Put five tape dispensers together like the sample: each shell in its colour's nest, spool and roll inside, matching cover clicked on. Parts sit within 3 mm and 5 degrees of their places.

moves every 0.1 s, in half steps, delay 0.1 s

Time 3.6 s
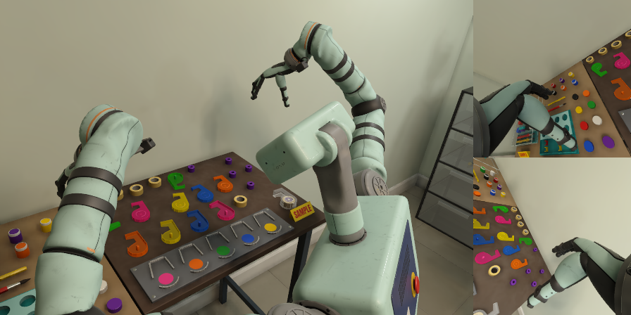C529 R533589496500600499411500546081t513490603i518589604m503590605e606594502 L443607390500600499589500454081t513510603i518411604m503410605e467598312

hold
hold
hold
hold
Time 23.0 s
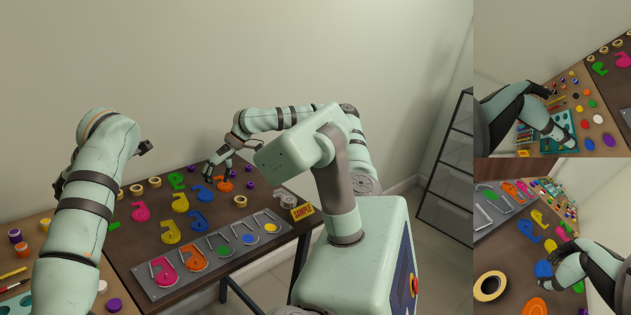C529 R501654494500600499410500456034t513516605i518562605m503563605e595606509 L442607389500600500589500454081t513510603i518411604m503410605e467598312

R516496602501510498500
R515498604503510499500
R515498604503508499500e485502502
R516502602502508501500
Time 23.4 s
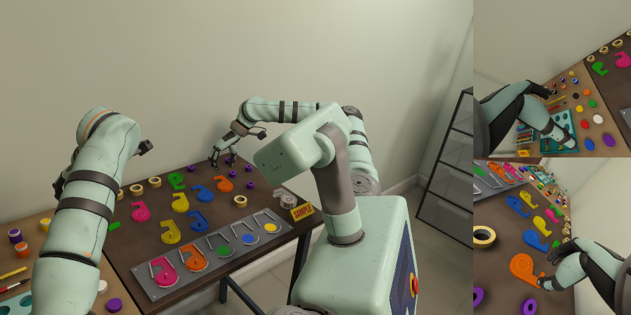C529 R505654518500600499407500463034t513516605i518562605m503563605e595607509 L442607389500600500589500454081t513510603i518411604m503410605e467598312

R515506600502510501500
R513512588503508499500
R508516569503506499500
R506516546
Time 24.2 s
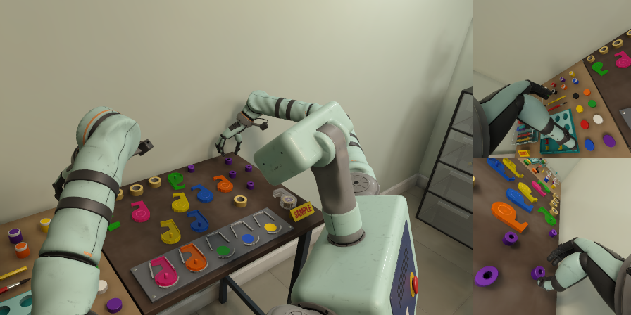C529 R508660544500600500405500470034t513516605i518562605m503563605e589612510 L442607389500600500589500454081t513510603i518411604m503410605e467597312

hold
hold
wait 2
R499496497
R499494494
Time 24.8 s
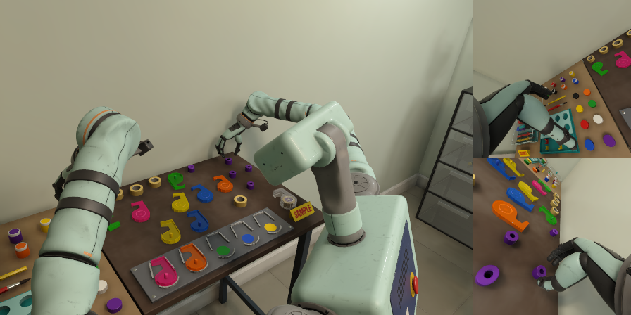C529 R508660544500600500405500470034t513516605i518562605m503563605e589612510 L442607389500600500589500454081t513510603i518411604m503410605e467597312

hold
hold
hold
R499508497
R499518497t500503500i500497500m500497500
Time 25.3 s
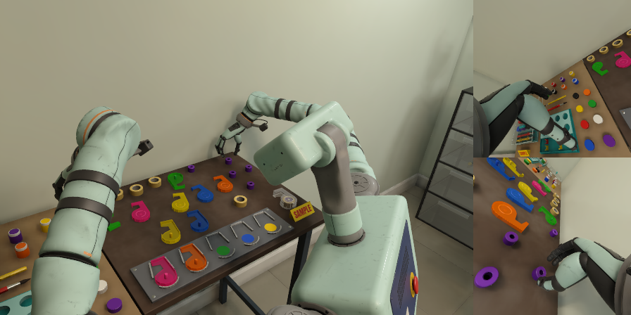C529 R508660544500600500405500470034t513516605i518562605m503563605e588612510 L442607389500600500589500454081t513510603i518411604m503410605e467597312

R499522497t500505500i500495500m500492500
R499520497t500505500i500495500m500490500
R499510497t500505500i500494500m500495500
R502502497t500505500i500494500m500496500
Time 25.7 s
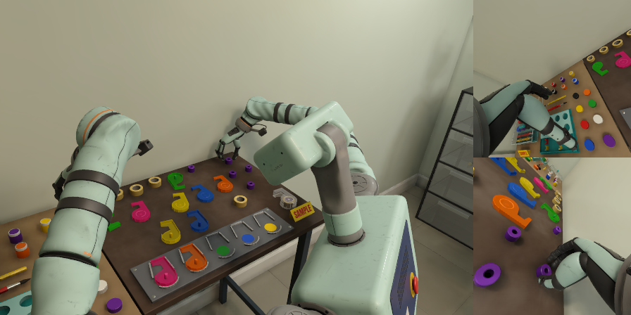C529 R507665544500600500405500470023t513521605i518558605m503555605e588614511 L442607389500600500589500454081t513510603i518411604m503410605e467597312

R502498497t500505500
Rt500505499i500497499
Rt501511496i499494497m500496498
Rt501515495i499491497m500495498
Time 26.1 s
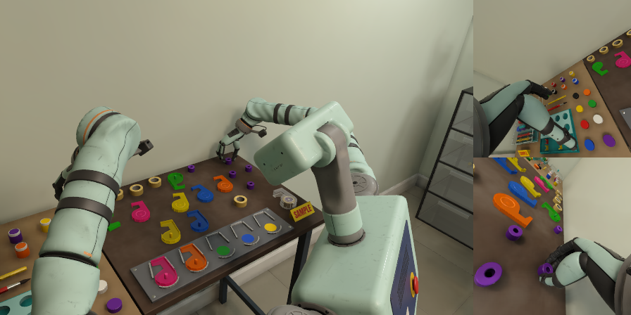C529 R508666544500600500405500470018t513523605i518554605m503554606e588614511 L442607389500600500589500454081t513510603i518411604m503410605e467597312

hold
Rt501515496i500490497m501494498
hold
R501488498
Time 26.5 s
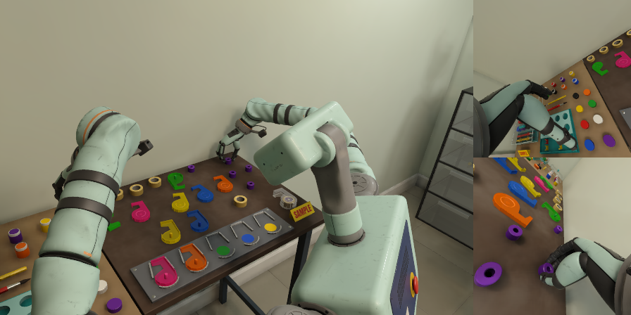C529 R508666544500600500405500470017t513524604i518554605m503553605e588614511 L442607389500600500589500454081t513510603i518411604m503410605e467597312

R501478498
R502468497
R502460494
R500458486
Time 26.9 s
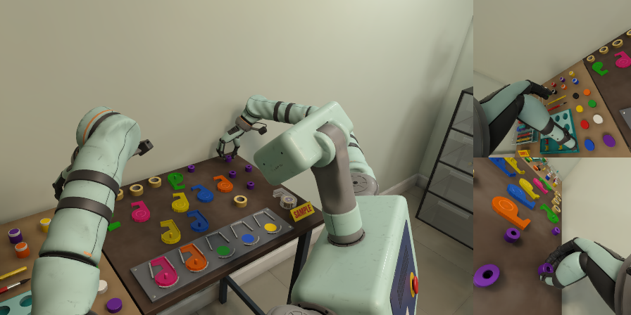C529 R508662544500600500405500470017t513524604i518553605m504553605e588613510 L442607389500600500589500454081t513510603i518411604m503410605e467597312

R498460473
R494470449
R492480426
R489486408
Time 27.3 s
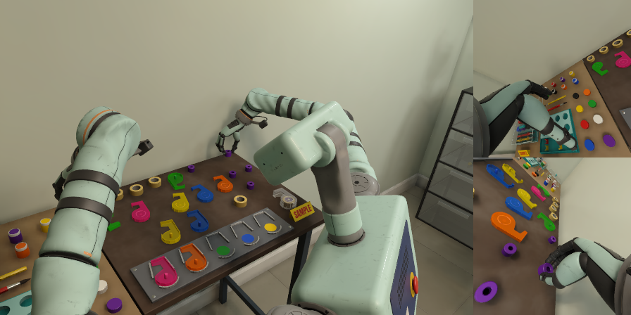C529 R506655536500600500404500470017t513524604i518553605m504553605e593609509 L442607389500600500589500454081t513510603i518411604m503410605e467597312

R488492395
R489496391
R487496390
R487496390
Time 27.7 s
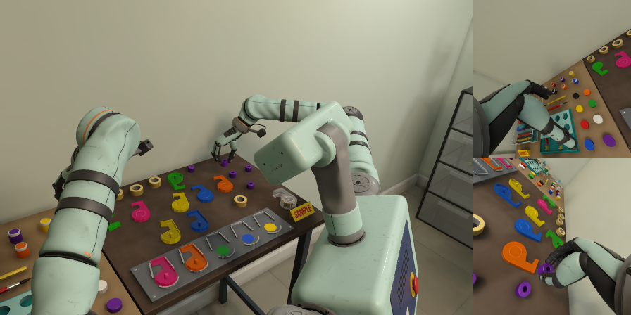C529 R504654517500600501404500470017t513524604i518553605m504553605e597608509 L442607389500600500589500454081t513510603i518411604m503410605e467597312

R489496391
R489496391
R487496390e467492500
R487496393e461486499
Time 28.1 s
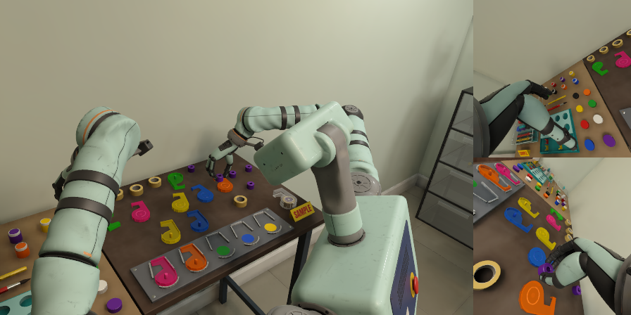C529 R501653493500600501404500471017t513524604i518553605m504553605e596607509 L442607389500600500589500454081t513510603i518411604m503410605e467597312

R487496393e451492500
R489496391e443494500
R489498391e434492496
R489498391e425488491
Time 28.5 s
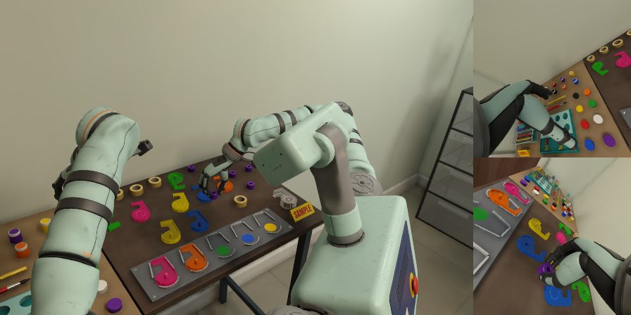C529 R498653469500600501405500470017t513524604i518553605m504553605e586604508 L442607389500600500589500454081t513510603i518411604m503410605e467598312

R487498393
R487496393
R489496394
R489496394
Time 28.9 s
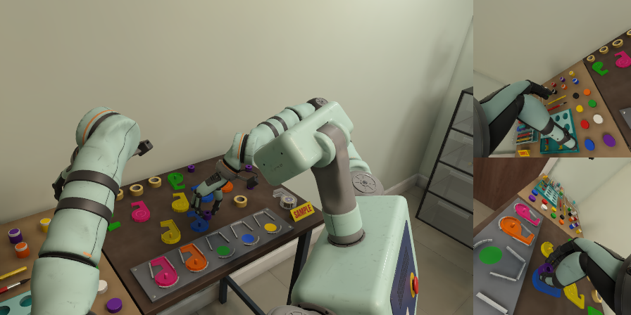C529 R494653443500600501405500470016t513524604i518553605m504553605e564600503 L442607389500600500589500454081t513510603i518411604m503410605e467597312

R488498395
R489506408
R493512425e435492457
R497514448
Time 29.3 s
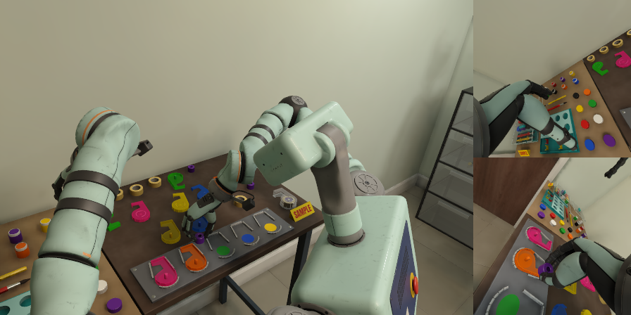C529 R492654424500600501405500470016t513524604i518553605m504553605e550597495 L442607389500600500589500454081t513510603i518411604m503410605e467597312

R499514471
R500510488
R502506497
R504502500t502515495m500493497
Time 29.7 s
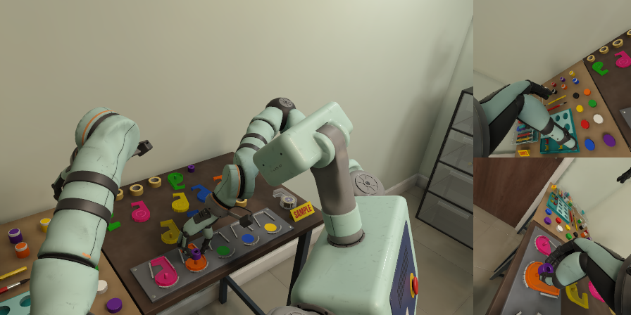C529 R491658416500600500405500470016t513524604i518553605m504553605e542597490 L442607389500600500589500454081t513510603i518411604m503410605e467598312

hold
R502498501
hold
hold
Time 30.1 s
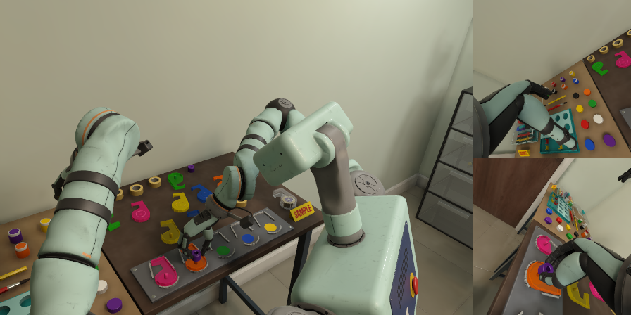C529 R491658416500600500405500470016t514524604i518554605m503553605e542598490 L442607389500600500589500454081t513510603i518411604m503410605e467598312

hold
R503498502
hold
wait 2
R502502501
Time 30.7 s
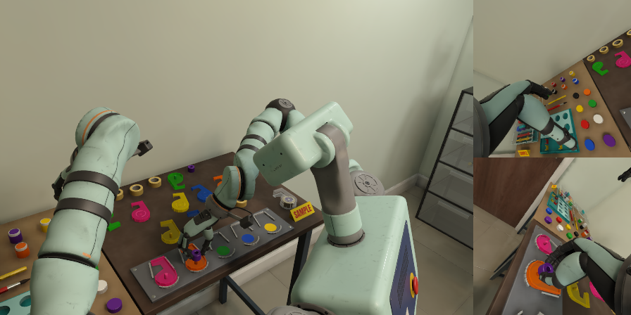C529 R491658416500600500405500470016t514524604i518554605m503553605e543598490 L442607389500600500589500454081t513510603i518411604m503410605e467598312

R502506504
R502508504
R502510501
R501508498
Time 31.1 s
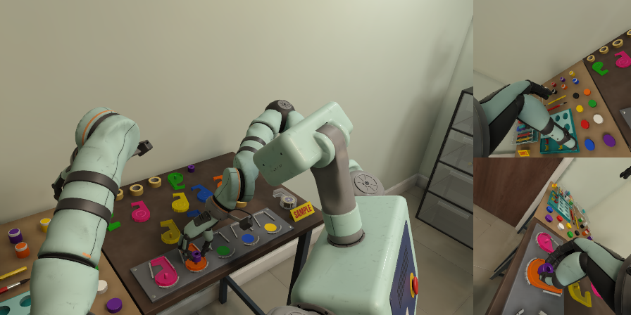C529 R491661417500600500405500470016t514524604i518554605m503553605e542599491 L442607389500600500589500454081t513510603i518411604m503410605e467598312

R503506499t501511497i499493498m500495498
R502504501t500504499i500498499m500498499
R502502501t500499500i500501500m500501500
Rt500499500i500501500m500502500
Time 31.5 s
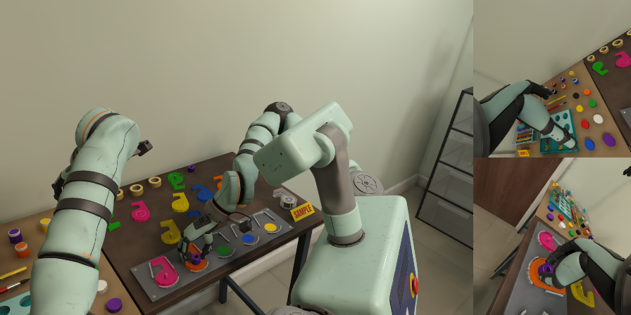C529 R491662417500600500405500470018t514523604i518554605m503553605e542600491 L442607389500600500589500454081t513510603i518411604m503410605e467598312

R503496499t500499500i500502500m500502500
R503494499t500498500i500502500m500502500
R503494499t500495500i500505500m500505500
Rt500496500m500505500
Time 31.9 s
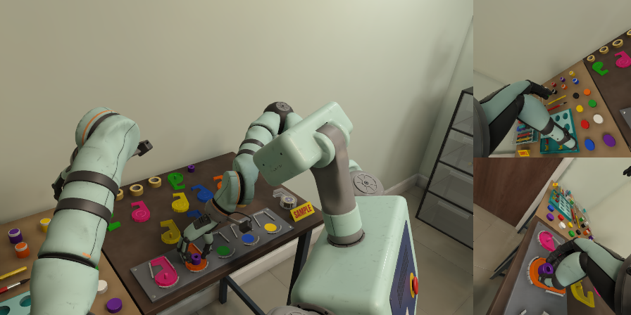C529 R491662417500600500405500470022t514521604i518557605m503556605e542600491 L442607389500600500589500454081t513510603i518411604m503410605e467598312

Rt499497500
hold
hold
R503488499t500498500i499502500m500503500
R502478501
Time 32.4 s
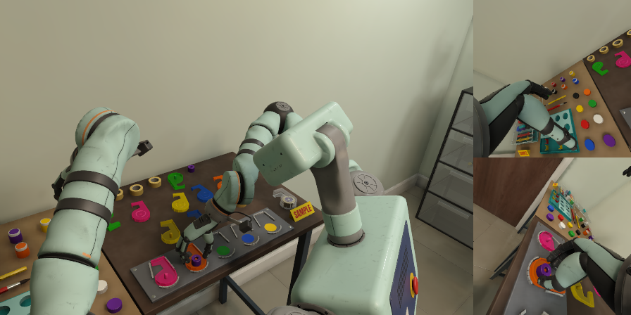C529 R491662417500600500405500470030t513518604i518561605m503560605e542600491 L442607389500600500589500454081t513510603i518411604m503410605e467598312

R501468510
R499462523i500501500
R496470547
R492482568
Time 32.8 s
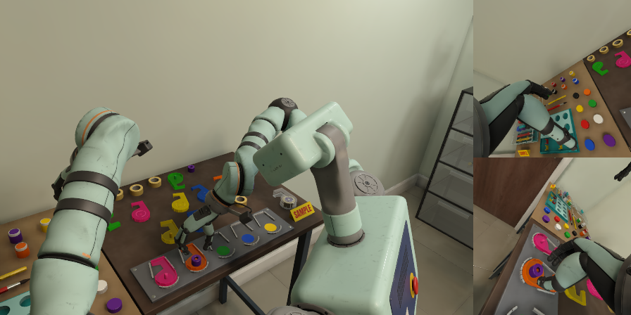C529 R490655421500600500405500470034t513516604i517562605m503563605e548597494 L442607389500600500589500454081t513510603i518411604m503410605e467598312

R490490586
R488492597
R488494601
R488496601
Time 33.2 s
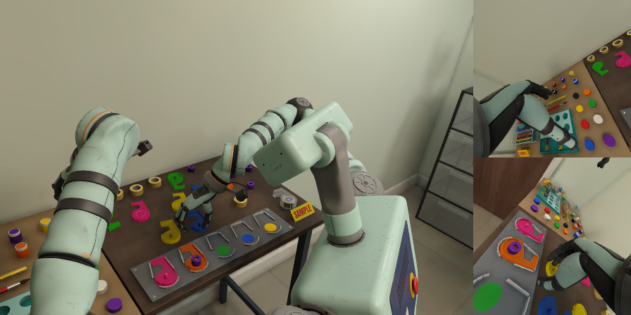C529 R488654437500600500405500470034t513516604i518563605m503563605e558600501 L442607389500600500589500454081t513510603i518411604m503410605e467598312

R489496600
R489496600
R489496600
R489498600
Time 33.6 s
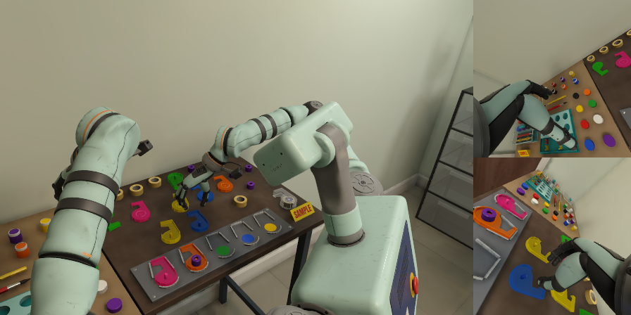C529 R485653463500600499405500470034t513516604i518563605m503563605e572605507 L442607389500600500589500454081t513510603i518411604m503410605e467598312

R486498600
R486496600
R487498599e500510504
R487498599e494510501
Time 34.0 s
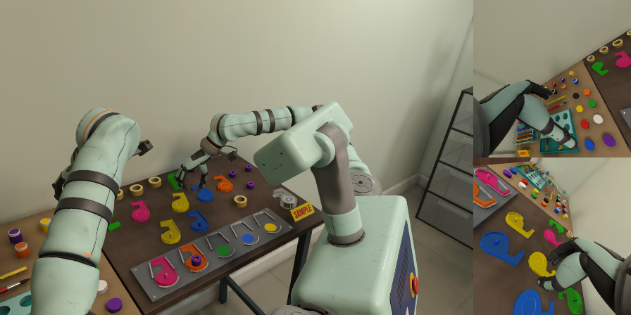C529 R482653485500600499405500470034t513516604i518563605m503563605e576608509 L442607389500600500589500454081t513510603i518411604m503410605e467598312

R489496600
R489496600
R487502599
R488506594
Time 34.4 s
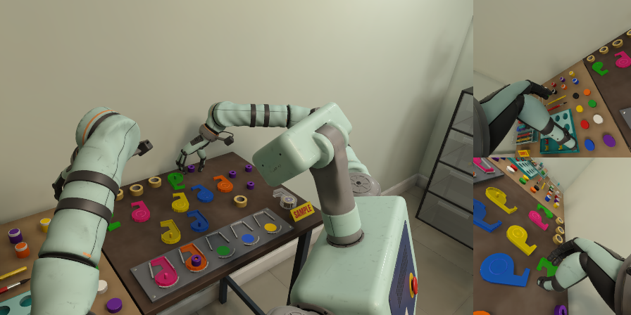C529 R479654507500600499405500470034t513516604i518563605m503563605e573612509 L442607389500600500589500454081t513510603i518411604m503410605e467598312

R490512583
R491516567
R494516543
R498516525
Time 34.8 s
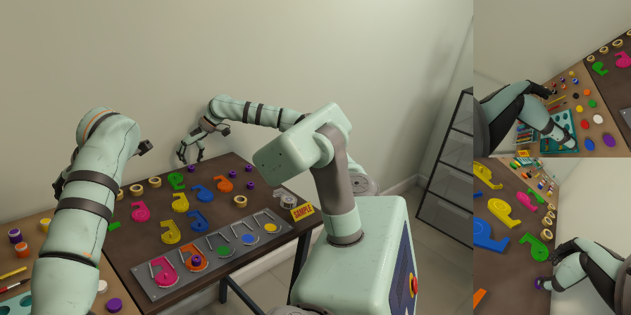C529 R476657525500600499405500470034t513516604i518563605m503563605e566616508 L442607389500600500589500454081t513510603i518411604m503410605e467598312

R501512510
R502506501
hold
hold
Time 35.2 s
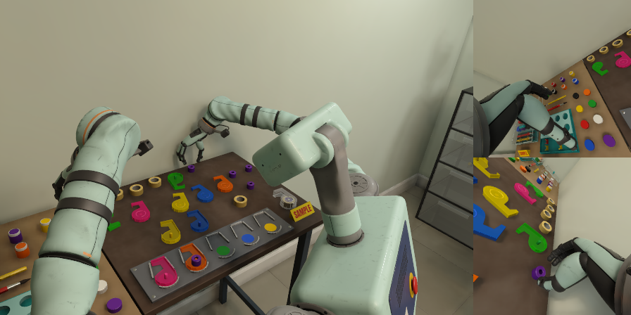C529 R476660527500600500405500470034t513516604i518563605m503563605e565618508 L442607389500600500589500454081t513510603i518411604m503410605e467598312

hold
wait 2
R500496496
hold
hold
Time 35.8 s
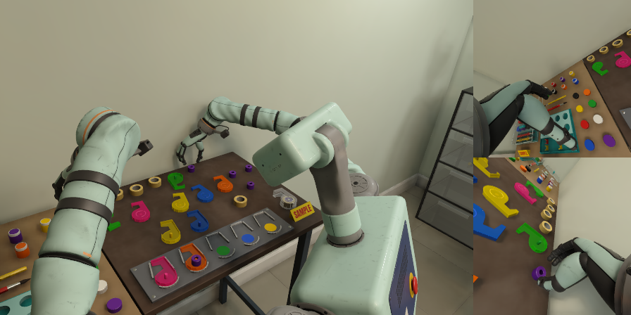C529 R476660527500600500405500470034t513516604i518563605m503563605e565618508 L442607389500600500589500454081t513510603i518411604m503410605e467598312

R502496497
hold
R504498498
R503508499
R502518501t500503500i500498500m500497500
R501520498t500505500i500492500m500492500
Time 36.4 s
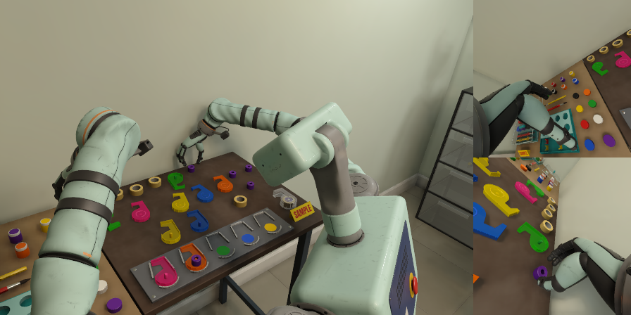C529 R476662527500600500404500470033t513517604i518562605m503563605e565619508 L442607389500600500589500454081t513510603i518411604m503410605e467598312

R501518498i500490500m500490500
R501510498t500504500i500495500m500495500e490502496
R502502497t500504500i500496500m500496500
Rt499500500i500499500m501500500
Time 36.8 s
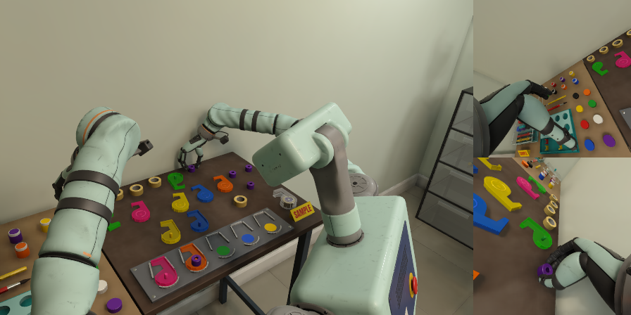C529 R476665527500600500405500470021t513521604i518555605m503554605e565619508 L442607389500600500589500454081t513510603i518411604m503410605e467598312

Rt500505499i500495499m501498500
Rt501512496i500491497m500496498
Rt502516496i500489497m500495498
Rt502514496i499490497
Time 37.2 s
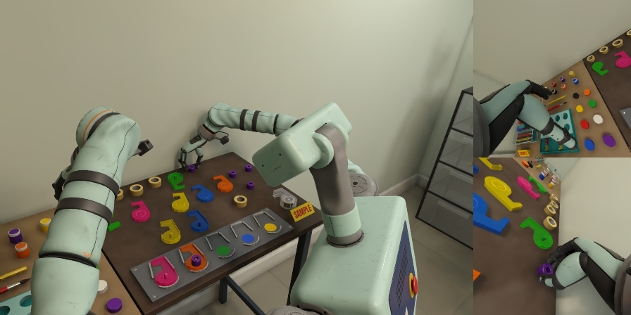C529 R476666527500600500405500470017t513523604i518553605m503553605e565619508 L442607389500600500589500454081t513510603i518411604m503410605e467598312

Rt501515496i499489497m500495499
Rm500494498
R501488498
R501478498i499489496m501495498
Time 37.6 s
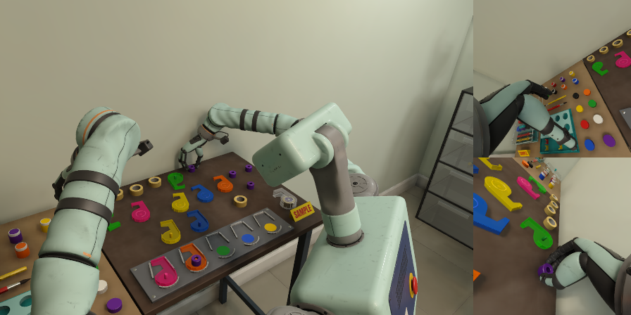C529 R476665527500600500405500470017t513523604i518553605m503552605e565619508 L442607389500600500589500454081t513510603i518411604m503410605e467598312

R502468497
R503462495
R503458488
R502460475
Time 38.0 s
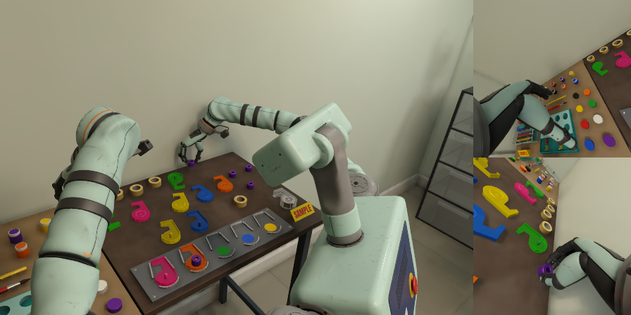C529 R476658526500600500405500470017t513523604i517552605m504552605e565616508 L442607389500600500589500454081t513510603i518411604m503410605e467598312

R500472451
R501482427
R502488411
R502492400
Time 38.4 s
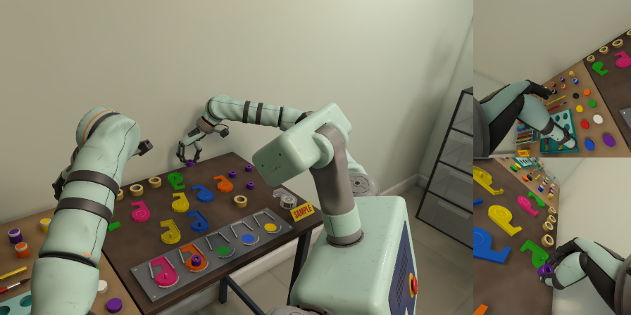C529 R476654515500600500404500470017t513523604i517552605m504552605e569613508 L442607389500600500589500454081t513510603i518411604m503410605e467598312

R502494395e502482497
R501496394e494480494
R501496394
R500496396
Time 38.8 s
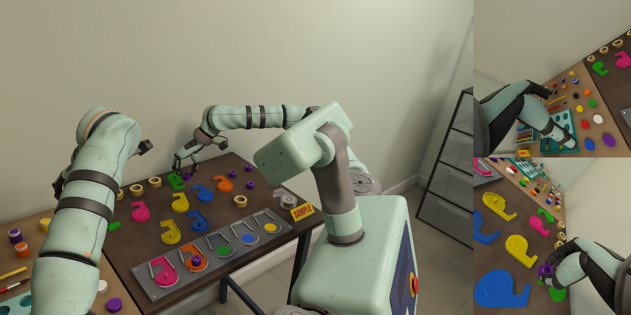C529 R476654489500600501404500471017t513523604i517552605m504552605e570608507 L442607389500600500589500454081t513510603i518411604m503410605e467598312

R500496396
R501496397
R501496397
R501496397
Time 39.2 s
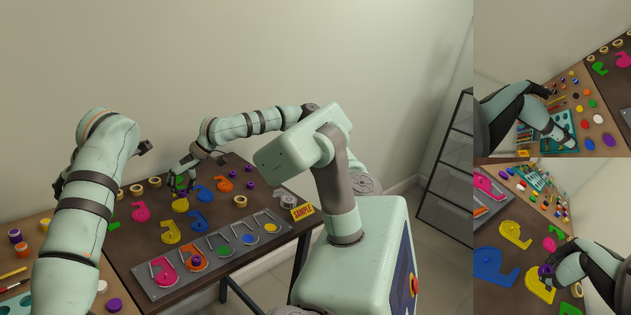C529 R475653467500600500404500470017t513523604i517552605m504552605e565605505 L442607389500600500589500454081t513510603i518411604m503410605e467598312

R502498395e451480476
R502498395
R501496397
R500496398
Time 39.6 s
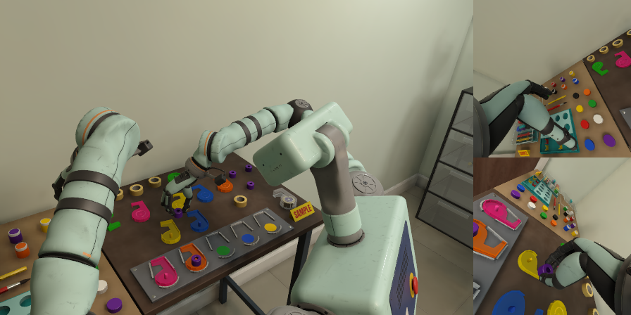C529 R475653447500600500404500470017t513523604i517552605m504552605e557601501 L442607389500600500589500454081t513510603i518411604m503410605e467598312

R501498397
R501498397
R501496397
R502498400
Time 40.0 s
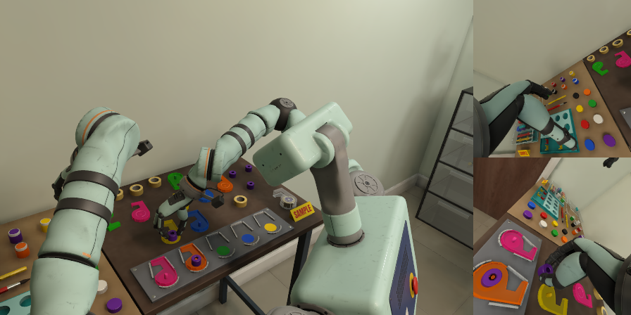C529 R475653421500600500404500470017t513523604i517552605m504552605e540596488 L442607389500600500589500454081t513510603i518411604m503410605e467598312

R501504413
R502510430
R502514452e472500466
R504514472
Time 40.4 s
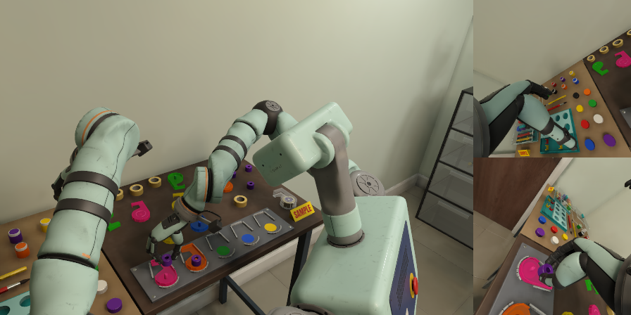C529 R475656405500600500404500470017t513523604i517552605m504552605e531595477 L442607389500600500589500454081t513510603i518411604m503410605e467598312

R503510488
R504508498
hold
hold
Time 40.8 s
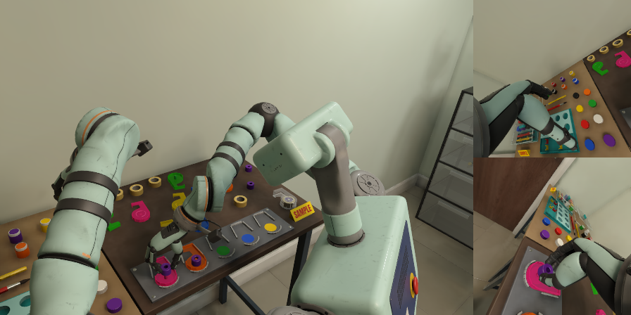C529 R475658404500600500405500470017t513523604i517552605m504552605e530595475 L442607389500600500589500454081t513510603i518411604m503410605e467598312

hold
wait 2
R502498504
hold
hold
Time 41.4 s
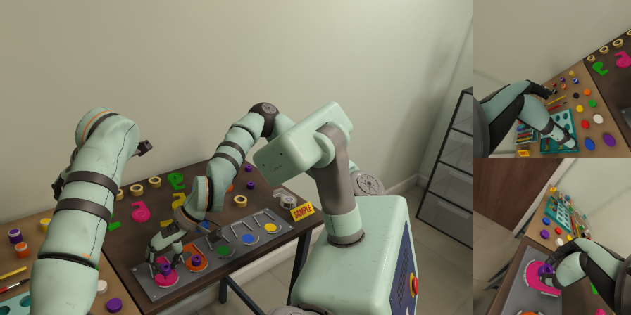C529 R475658404500600500405500470017t513523604i517552605m504552605e530596476 L442607389500600500589500454081t513510603i518411604m503410605e467598312

hold
R502500501
R502506501
R502510501
R503512502
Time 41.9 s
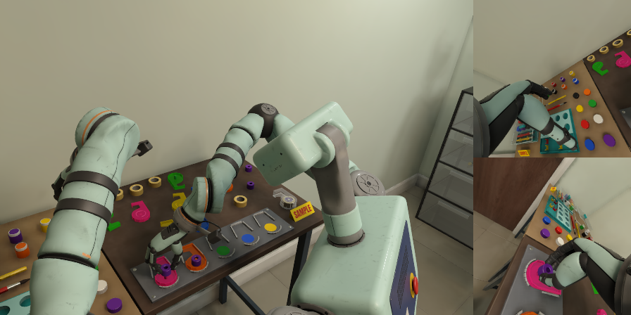C529 R475660404500600500405500470017t513523604i517552605m504552605e530597476 L442607389500600500589500454081t513510603i518411604m503410605e467598312

R503508502
R503504499t502512497i500492498m500497499
R503504499t500504499i500497499m500499499
R502504501t500499500i500501500m500501500
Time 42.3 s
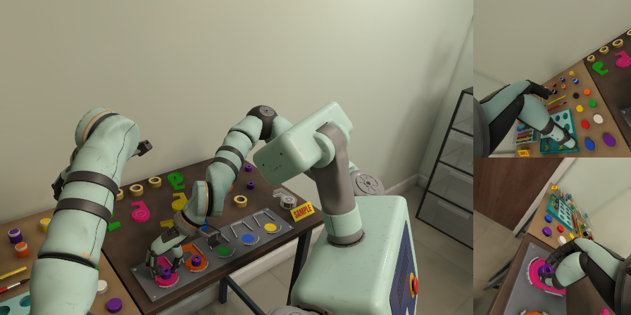C529 R475662404500600500405500470017t513523604i518553605m504552605e529598476 L442607389500600500589500454081t513510603i518411604m503410605e467598312

R502500501t500499500m500501500
R502496501t500498500i500502500m500502500
R503492499t500498500i500502500m500503500
Rt500495500i500506500m500506500
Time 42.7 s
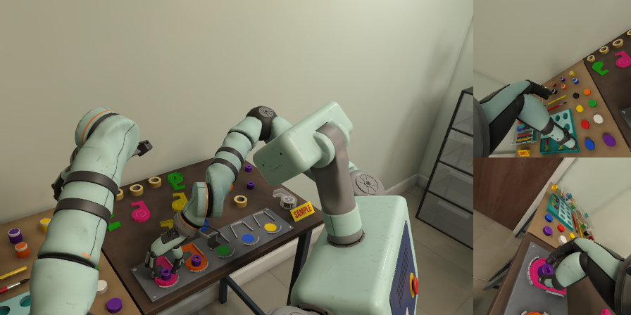C529 R475662404500600500405500470022t513520604i518555606m504554605e529598476 L442607389500600500589500454081t513510603i518411604m503410605e467598312

Rt500497500m500506500
R503496502t500499500
hold
hold
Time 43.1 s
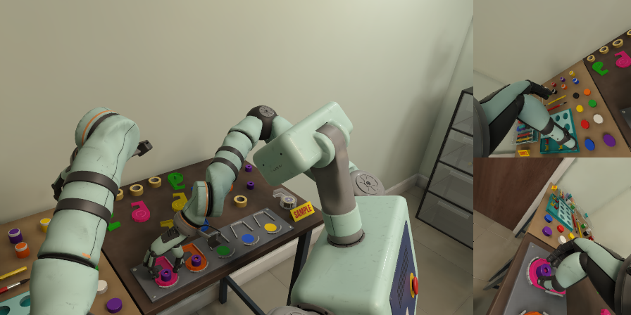C529 R475662404500600500405500470030t513518604i518560606m504560605e529598476 L442607389500600500589500454081t513510603i518411604m503410605e467598312

R503488499t500498500i500503500m500502500
R502478501t500492500i500508500m500508500
R499468509500502500500t500490500i500510500m500510500
R493462522500504500500
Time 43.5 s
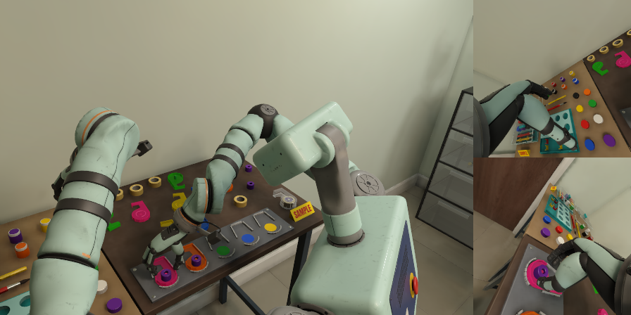C529 R474658405500600500404500471042t513512604i518567606m503567605e531596476 L442607389500600500589500454081t513510603i518411604m503410605e467598312

R486470541500508500500
R476482560500510500500
R470490578500512500500
R467492586500514500500
